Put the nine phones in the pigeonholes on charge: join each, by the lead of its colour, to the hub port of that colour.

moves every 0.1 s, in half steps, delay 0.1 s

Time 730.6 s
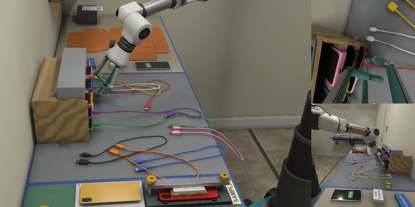C530 R453675566448585490585552493040t500553655i513502699m495512697e553589633

R507498495
hold
hold
hold
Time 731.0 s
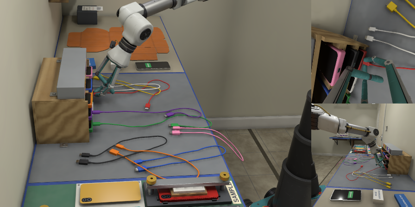C530 R453675566447584490585552493038t500553655i513500699m495510697e553589634

Ri507504500m489507500
Ri512507500m489506499
Ri512508500m490506498
Ri508505500m494503500
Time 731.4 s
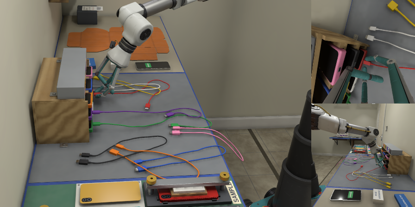C530 R453675565447584490585552493051t500553655i522505699m486515696e553589634

Ri498502501m498498503
Ri493501501m500496504
R504498499i492501501m501495503
hold
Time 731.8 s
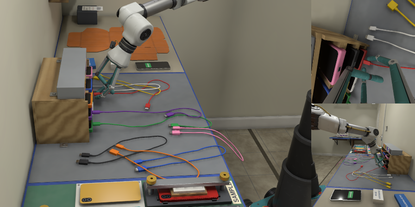C530 R453675566447584490585553493052t500553655i521509700m482513699e553589634

Ri494500499
Ri492500499
Ri491499498
Ri491499498
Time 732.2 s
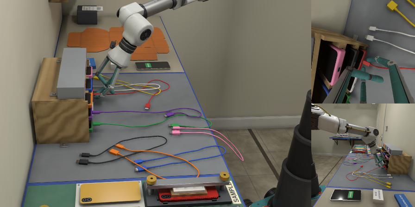C530 R453675566447584490585552493049t500553655i517510700m483511700e553589634

Ri493497498
Ri496496498
R504496497i499495499
R508496501505492503500i501495499
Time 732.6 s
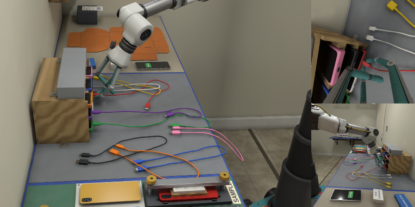C530 R453675566447584490585552493047t500553655i515508699m483511700e553589634

R515496504509486505500i503498500
R522498509511480506500i504501500
R526498510513476508500i502504501
R528500512513472508500i500503501
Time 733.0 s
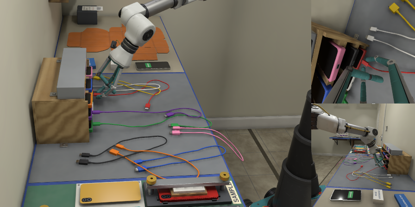C530 R455675566446583490584554501049t500553655i519507699m483511700e554588636

R528500512516470510500m500499500
R522498509i499501500
R517498504507486505500
hold
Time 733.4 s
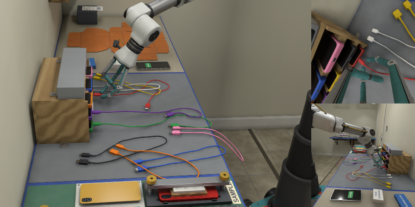C530 R458675568444582488580557516049t500553655i518510700m483510700e555587640

hold
hold
hold
Ri488493500m512493500
hold
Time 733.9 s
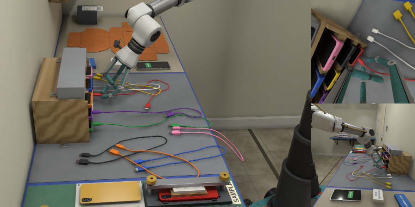C530 R459675568444582487580558518048t500553655i517510700m483510700e556587641

hold
Rm505497499
Ri494497498m507496498
Ri492497498m509495498
Ri489496497m510494497
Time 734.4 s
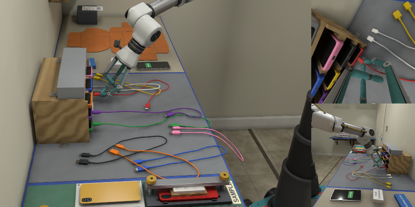C530 R459675568444582488580558518034t500553655i508504700m493504700e556587641

Ri487496496m511493496
R500496498500500500500i485495495m511493494
Ri484496494m512494493
R500496498
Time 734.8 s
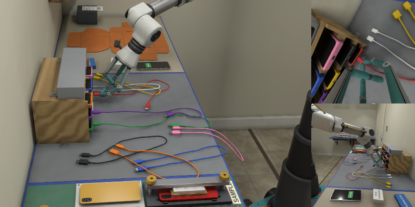C530 R459675568444582488580558518032t500553655i507503700m493503700e556587641

hold
hold
R499496496501504496500
R499496496501508492500
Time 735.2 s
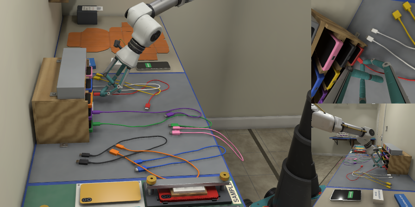C530 R459675568444582488580557518032t500553655i505503700m492502699e556587641

R497496494502512488500
R497496494502514488500
R493494495503512490500
R491492495
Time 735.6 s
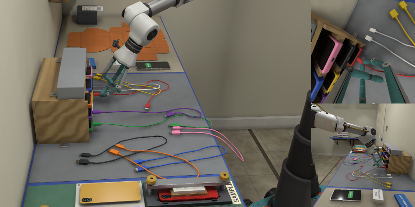C530 R459676568448585491584552514032t500553655i505503699m492502699e554587638

R487492496
R485492496
R483492496i502499500m505500501
R481490497i503496500m508498501
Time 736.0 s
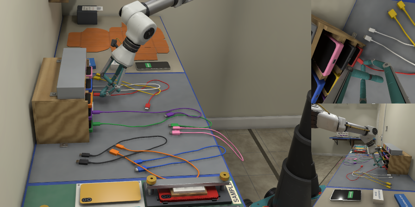C530 R458675568450587493586550512034t500553655i505506700m491505699e553587636

R485492496i502493499m511494500
Ri498487497m510487497
R496496499i493483495m508480494
R500498500i489481494m503477493
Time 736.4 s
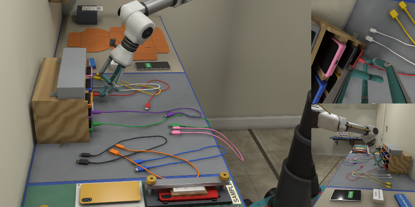C530 R457675567451587493586550512037t500553655i511507701m497509702e552587635

R502500502e499494506
R502500500
hold
hold
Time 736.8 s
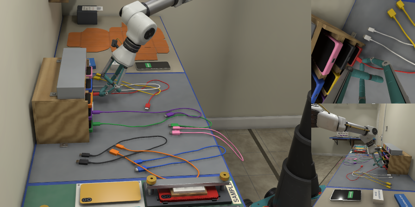C530 R459676568451587493586550512032t500553655i508497699m493498699e553587636

hold
hold
Ri512507500m488507500
Ri509506498m491506498
Ri510505497m491505497
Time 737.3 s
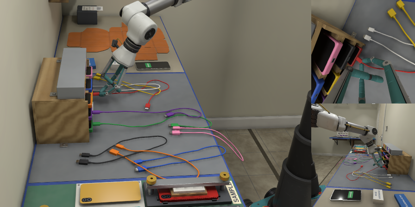C530 R458675568450586493585551512042t500553655i515501698m486502698e552586636

Ri506505500m494506500
Ri501505502m498505502
Ri498504503m501503503
Ri496502502m503501502
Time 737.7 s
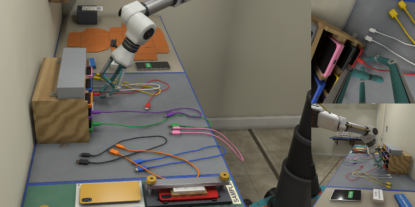C530 R458675568450586493585551512048t500553655i518507699m482508699e552586636

hold
Ri499501500
Rm501501500
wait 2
R508494499
R512492500
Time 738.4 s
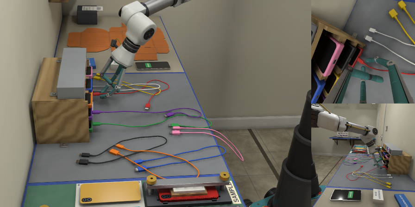C530 R458675568450586493585551512046t500553655i516509699m485509700e553586636

R523486503
R533478507
R553464515500498500500
R565450527500496502500
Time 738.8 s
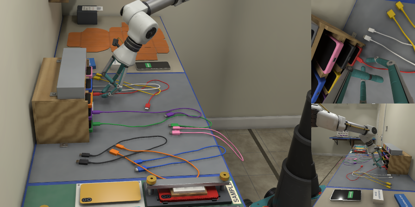C530 R460674568450586493585551512046t500553655i516509699m485509700e553586638

R542444554499494504500
R506446580499490506500
R468458598497488508500
R446472599497486508500
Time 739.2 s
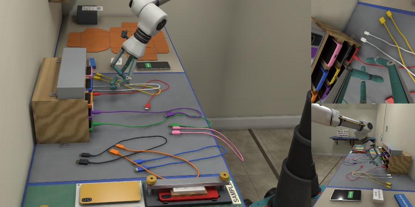C530 R466666576448585491584553515046t500553655i516509699m485509700e558578650

R442492587497488508500
R445512569499492508500
R456524547499494506500
R468528527
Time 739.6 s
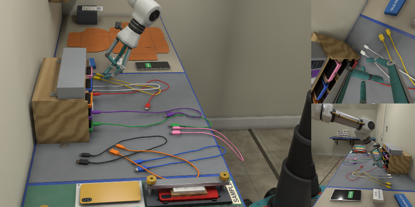C530 R458665588446583487581556519046t500553655i516509699m485509700e560575654

R480526515
R489520508500498502500
R495512505
R498506502
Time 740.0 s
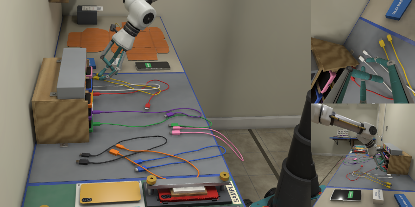C530 R453670592445582486580557520046t500553655i516509699m485509700e560577653

hold
hold
hold
R495504491
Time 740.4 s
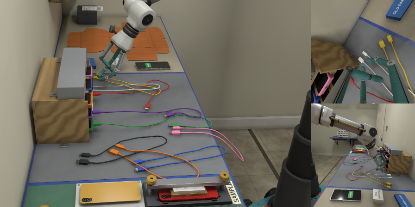C530 R453670592445582486580557520046t500553655i516509699m485509700e560578653

R484512484
R470524474
R461532469
R463538469500500502500
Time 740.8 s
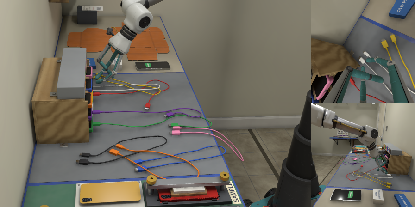C530 R450673590445582486580557520046t500553655i516509699m485509700e559580650

R470536476
R484534484
R493530493
R499524496
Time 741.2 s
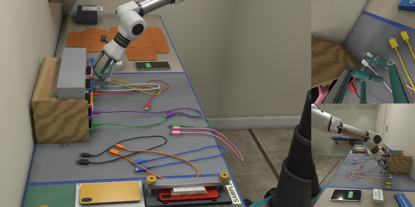C530 R445679586444582486579557520046t500553655i516509699m485509700e556585642

R502520498
R504514497
R504510499
Ri499502501m499503501
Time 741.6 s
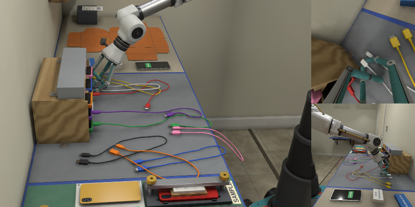C530 R444681586444582486579558520045t500553655i516507699m485507699e555587640

R502510500i499504502m499505501
Ri499506503m498507502
Ri499508503m498509502
Ri500509502m499510502
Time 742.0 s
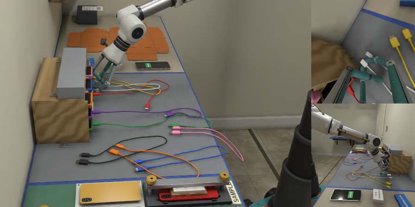C530 R444681586444581486579558520045t500553655i514507699m484507699e555587640

Ri501510502m499511502
R504512497i489493498m510495500
Ri478487491m522487491
Ri480488491m520489491
Ri482497493m517499493
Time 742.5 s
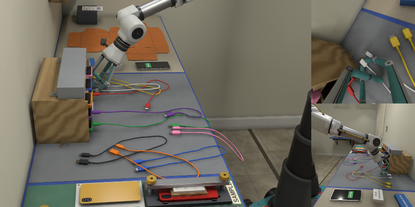C530 R445682586444582486579558520039t500553655i512502699m487502699e555587640

R504498499
Rm517502496
hold
hold
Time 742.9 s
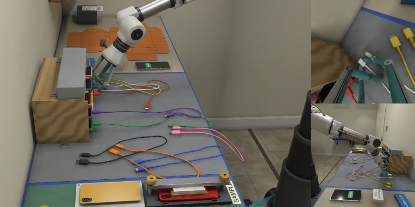C530 R444683586444582486579558520039t500553655i511499698m487500697e555588640

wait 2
R506490499
R504478501500502500500
R499466508500506500500
R491456520500514500500
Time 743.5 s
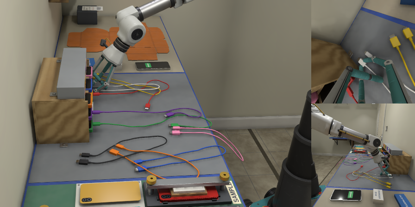C530 R444682586444582486579558520039t500553655i511500698m487502698e555587640

R479462537500524500500
R469474551500532500500
R461486562500538500500
R459494565500540500500
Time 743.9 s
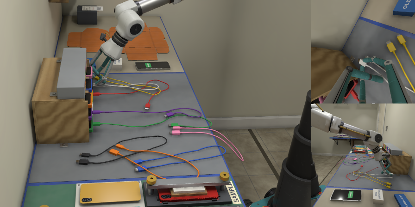C530 R441677591443582491581558513039t500553655i511500698m487505699e555585641

R468504555500534500500
R478514540500526502500
R489518524
R497520510
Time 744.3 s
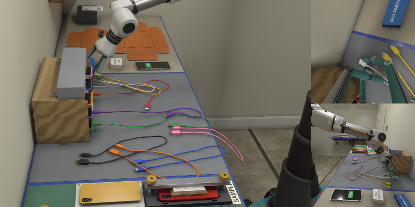C530 R436678601443582502582557497039t500553655i511500698m487505699e553585637

R501514506
R502508502502502500500
hold
hold
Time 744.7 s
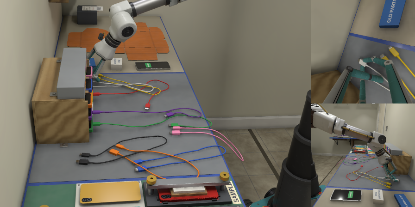C530 R435681603442582504581558495039t500553655i511500698m487505699e552587635

hold
hold
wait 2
R506496497
hold
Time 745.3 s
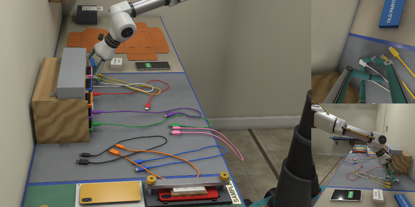C530 R435681603443582504582558495039t500553655i511500698m487505699e552587635

hold
hold
Ri507504500m497501500
Ri512507500m496502500
Ri512507499m495503500
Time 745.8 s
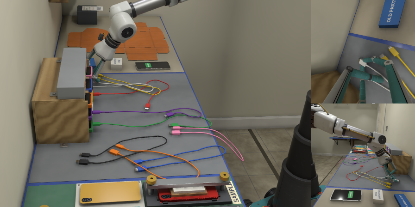C530 R435681602443582504582558495042t500553655i514502697m486506699e552587635

Ri506504500m497502500
Ri497502501m501501500
Ri493500502
hold
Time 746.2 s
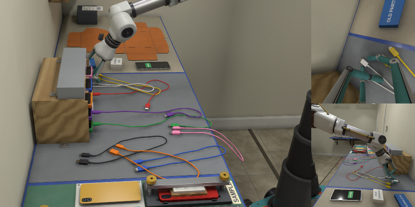C530 R435681602443582504582558495050t500553655i522508698m483508699e552587635

hold
hold
Ri499502501m501501501
hold
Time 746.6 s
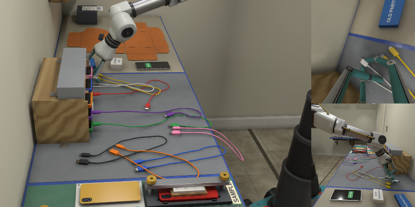C530 R435681602443582504582558495046t500553655i516507699m484508699e552587635

Ri499501500
Ri498502500m501502501
hold
Rm501503501
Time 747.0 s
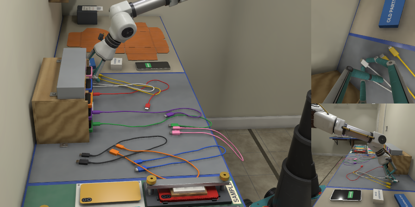C530 R435681602442582504582558495045t500553655i515509700m485508700e552587635

Ri500501500m501503500
Rm500504499
Ri501500500
Ri502500500m500504499
